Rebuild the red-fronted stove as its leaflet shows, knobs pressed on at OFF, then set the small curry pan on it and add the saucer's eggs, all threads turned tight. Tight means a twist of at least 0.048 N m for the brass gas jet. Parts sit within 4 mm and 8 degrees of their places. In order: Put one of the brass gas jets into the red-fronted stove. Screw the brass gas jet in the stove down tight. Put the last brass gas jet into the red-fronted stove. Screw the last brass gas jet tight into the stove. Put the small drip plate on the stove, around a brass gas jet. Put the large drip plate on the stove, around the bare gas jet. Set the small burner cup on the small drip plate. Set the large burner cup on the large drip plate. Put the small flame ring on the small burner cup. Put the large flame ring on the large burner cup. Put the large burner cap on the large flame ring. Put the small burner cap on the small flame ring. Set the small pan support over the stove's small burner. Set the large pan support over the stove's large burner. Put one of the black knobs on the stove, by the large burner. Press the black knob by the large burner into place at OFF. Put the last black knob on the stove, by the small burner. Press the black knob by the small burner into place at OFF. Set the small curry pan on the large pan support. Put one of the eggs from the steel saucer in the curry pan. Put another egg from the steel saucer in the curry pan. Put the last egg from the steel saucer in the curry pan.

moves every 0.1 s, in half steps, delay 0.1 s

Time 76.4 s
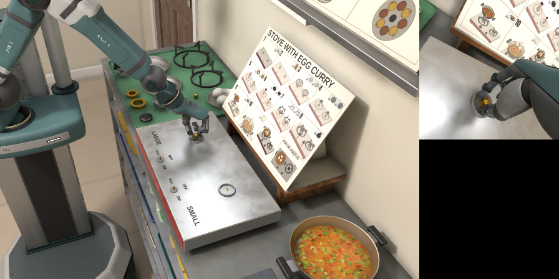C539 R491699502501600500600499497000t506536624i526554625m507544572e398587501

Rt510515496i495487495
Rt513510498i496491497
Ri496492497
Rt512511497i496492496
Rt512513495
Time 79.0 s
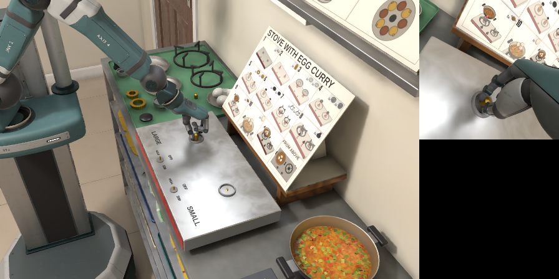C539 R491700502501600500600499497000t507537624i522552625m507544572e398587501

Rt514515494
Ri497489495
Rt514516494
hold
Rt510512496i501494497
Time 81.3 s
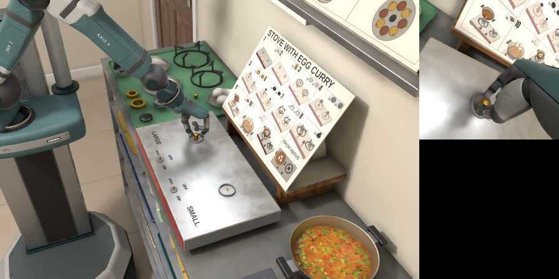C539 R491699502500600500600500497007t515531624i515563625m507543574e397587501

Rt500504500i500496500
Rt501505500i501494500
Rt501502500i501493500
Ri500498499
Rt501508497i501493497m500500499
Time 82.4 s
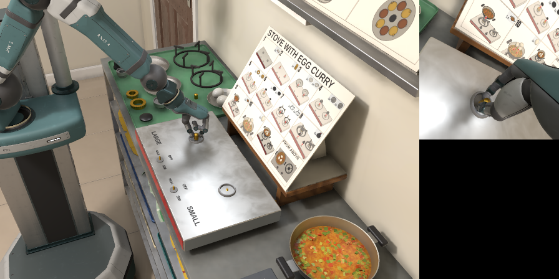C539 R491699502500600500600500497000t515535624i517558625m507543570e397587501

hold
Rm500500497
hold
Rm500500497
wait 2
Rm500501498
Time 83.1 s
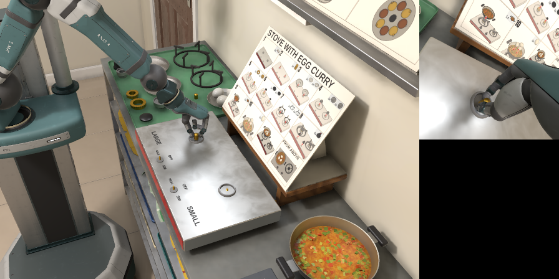C539 R491699502500600500600500497000t515535624i517558625m507544564e397587501

hold
R500498503
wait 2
Rt502515495m500500501
Rt500501499i500499499m500500502
Rt499495500i500505500m500500503
R500498500t497496500i503504500
R500498500t493499500i507501500m500500502
Rt490504500i509497500m500499502
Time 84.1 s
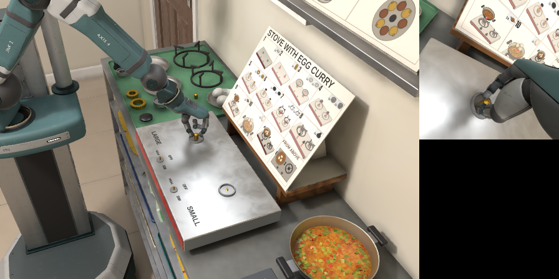C539 R491699502500600500600500497006t514532624i517561625m507545565e397587501

Rt491506500i509495500
Rt497507500i503494500m500500502
Rt506511499i497490498
Rt512515497i493486495
Rt515512498i495490496
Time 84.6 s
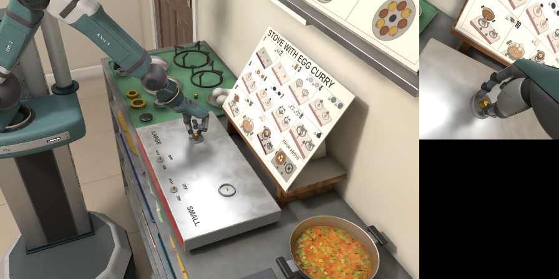C539 R491699502500600500600500497000t505536625i526553625m507544568e397587501

hold
Rt513512497m500500501
Rt512513496i497493497
Rt512515495i497492496
Rt512516494i497491495
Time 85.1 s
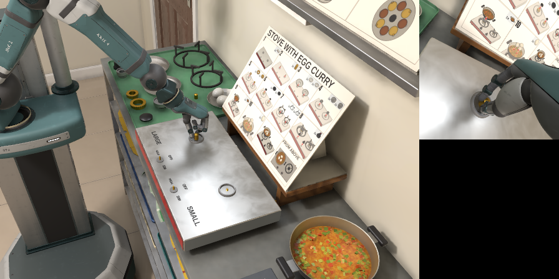C539 R491699502500600500600500497000t509536625i522550624m507544569e397587501

Rt507516493
hold
Ri499491496
Rt498496500i497507502
R500498492t498493500i497510502
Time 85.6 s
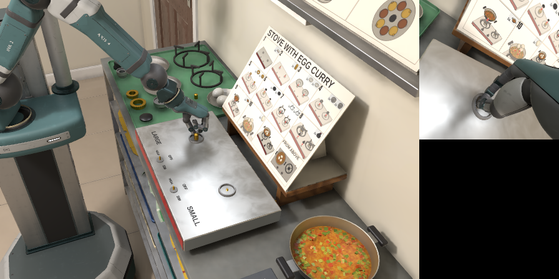C539 R491699503500600500600500498000t519540624i518550623m507544569e397587501

R499498490t499492500i498512502
Rt498494501i499510502
Rt494497501i504504501
R500500500t489502500i509498500
Rt488505500i511495500
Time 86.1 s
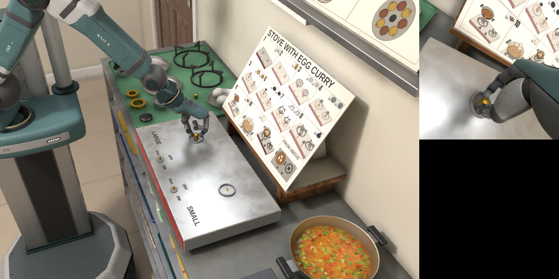C539 R491699502500600500600500497006t513532624i519561625m507544569e397587501

R500500500t493507500i507494500
Rt502509500i501492499
Rt510513498i495488496
Rt513516496i493485494
Rt515510498i496492497
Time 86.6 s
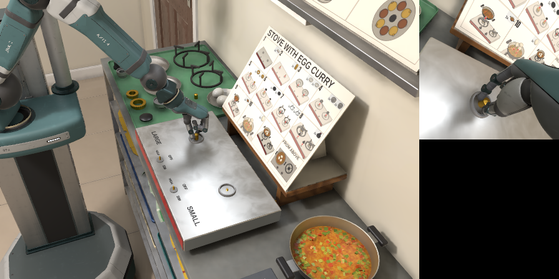C539 R491699502500600500600500497000t506538625i524550624m507544569e397587501

Rt514510497i497493497
Rt514512496
Rt512514495i497492495
Rt512515495i497491495
Rt512516494i497491495
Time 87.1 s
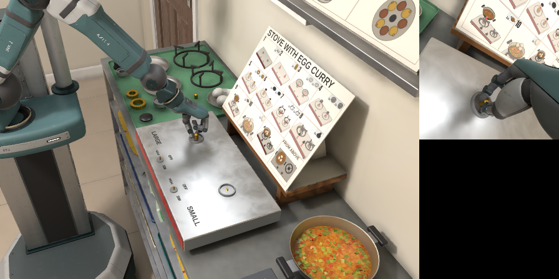C539 R491699502500600500600500497000t509536625i522550624m507544569e397587501

Rt509517493
hold
hold
Rt497509496i499493497
Rt497499499i497503500
Rt498491501i497511502
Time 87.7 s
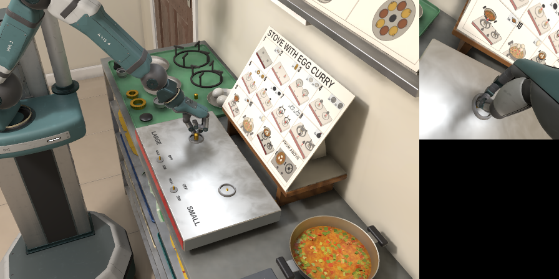C539 R491699503500600500600500498000t519540623i518551623m507544569e397587501

Rt499491501i498511502
Rt498493501
hold
Rt498498500i501501500
Rt501500500i500499500
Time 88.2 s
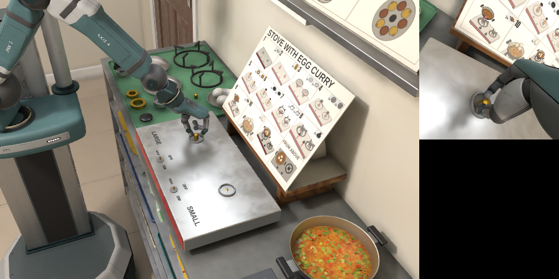C539 R491699502500600500600500497006t516532624i516562625m507544569e397587501

Rt500500501i499500500m500500502
Rt499499501i499501501m499499504
Ri499501500
R500492500i500501500m500500503
R500470500m500500502
R498452504
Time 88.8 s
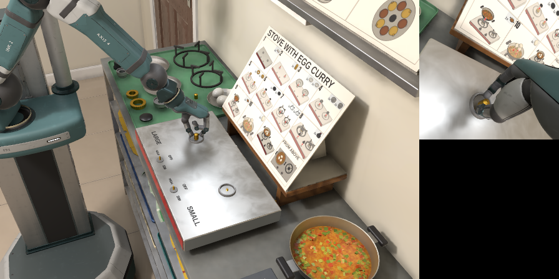C539 R491698502500600500600500497007t515531625i515563625m506543573e397587501

R498454518500496500500
R499468541500492500500t500495500i500505500
R499488574500486500500
R496502600500480500500
R494514613500476500500
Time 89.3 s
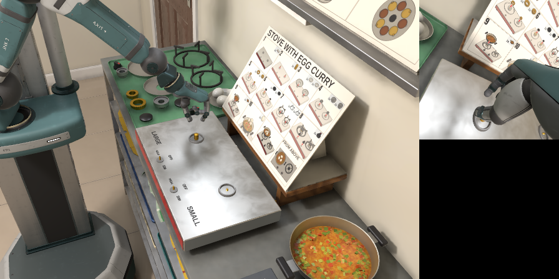C539 R491690513501600500600499505013t515527625i516567625m506543574e392584503

R495520617500476500500
R496526619500478500500
R496526619500478500500
R495530620500478500500
R495530620501478499500
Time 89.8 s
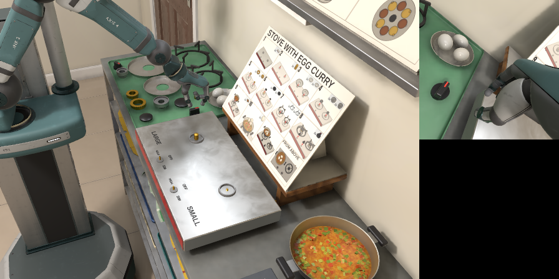C539 R490695538500600500597500523015t515526625i516568625m506543574e396587512

R493530619501480499500
R493530619500480500500
R493530619500480500500
R494528610500482500500
R494520592501486499500
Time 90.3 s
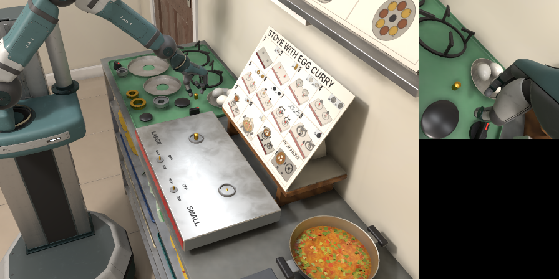C539 R490703570500600500590500543015t515526625i516568625m506543574e403594525

R495512566501490499500
R496506538
hold
hold
R497500500500500500500
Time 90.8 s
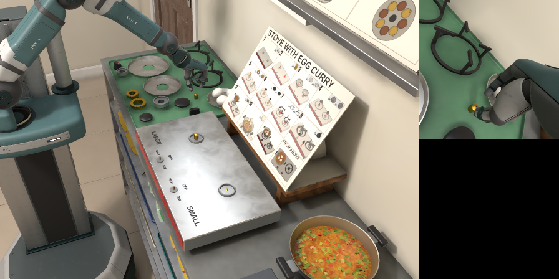C539 R489706582500600500588500548015t515526625i516568625m506543574e405599531

R497504500
R496516498
R496528498
R499532499
R499528499
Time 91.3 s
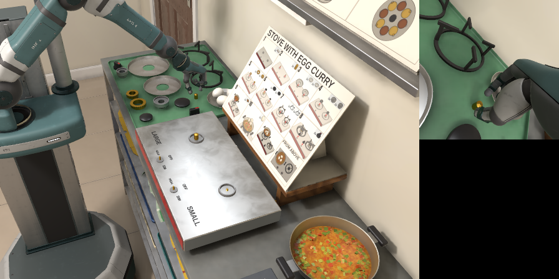C539 R488710582500600500588500548015t515526625i516568625m506543574e406600532

R499522499
R500514500
R500506500
hold
hold
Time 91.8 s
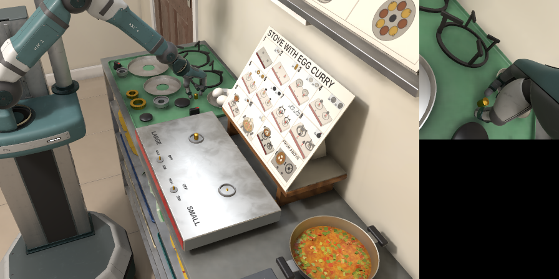C539 R488714581500600500588500548015t515526625i516568625m506543574e408602533

R500500500t500507500i500495500
hold
Rt500507500i500495500
Rt500505500i500495500
Rt500505500i500495500
Rt499505500i500494500
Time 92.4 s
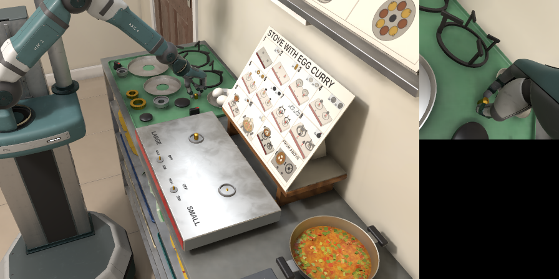C539 R488714581500600500588500548005t515533625i516563626m506543574e408602533

Rt500504498i501496498
Rt501510496i502490496m500500497
Rt502516494i503485494
Rt502517494i502484494m500500497
Rm500500497
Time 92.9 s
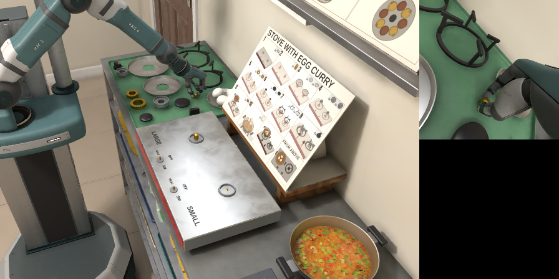C539 R488714581500600500588500548001t515536624i516559625m506544572e408602533

Rm500500497
Rt502517494i503484494m500500497
Rm500500497
Ri503483494m500500497
R500498500m500500497
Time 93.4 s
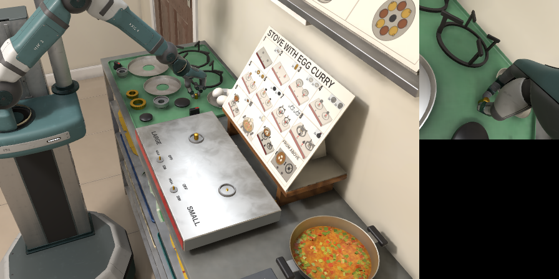C539 R488714581500600500588500548000t515536624i516559625m506544568e408602533

R500492500m500500497
R500486500
R500476500m500501498
R500466494
R504456478500504500500
